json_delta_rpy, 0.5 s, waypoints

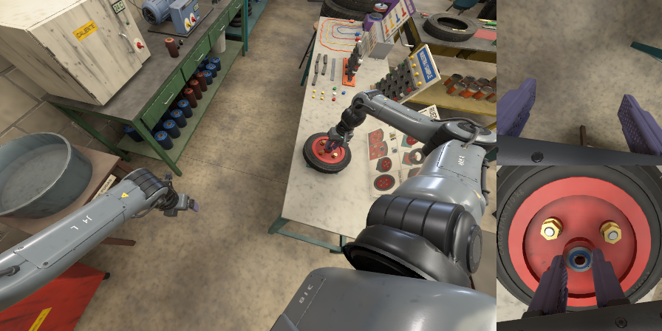R 238 -703 105, 0 0 -100, 76 66 0, 30. L 501 16 160, 0 -4 -100, -71 -71 3, 94. Base. Camera 205 -46 818, 33 -34 -88, -72 -69 0

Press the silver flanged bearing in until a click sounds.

{"right": {"position": {"x": 0.4, "y": 0.4, "z": -1.0}, "grip": 0.00}, "left": {"position": {"x": 0.0, "y": -0.1, "z": 0.0}}, "base": {"forward": 0.0, "left": -0.1, "turn_left": 0.0}}
